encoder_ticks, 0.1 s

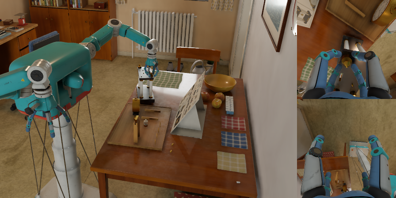R joints 87 101 -59 100 112 -110 -115, 360 -483 1209, -1 0 -100, -76 65 1, 126, tips 0 -73 123, 72 0 123, 0 72 123, -72 0 123. L joints 13 104 -28 98 -78 73 -87, 337 593 968, -1 0 -100, -4 -100 0, 38, tips 0 26 123, 25 0 123, 0 -25 123, -26 0 123. Torso joints 477. Base. Camera 1064 -1227 1847, -33 81 -48, 92 39 2
3033,3194,1374,3181,3322,791,734,126,0,-73,123,72,0,123,0,72,123,-72,0,123,2197,3233,1724,3161,1165,2875,1054,38,0,26,123,25,0,123,0,-25,123,-26,0,123,477,0,0,2048

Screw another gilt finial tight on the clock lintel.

3033,3194,1374,3181,3322,791,734,126,0,-73,123,72,0,123,0,72,123,-72,0,123,2201,3238,1717,3159,1173,2872,1378,38,0,26,123,25,0,123,0,-25,123,-26,0,123,477,0,0,2048
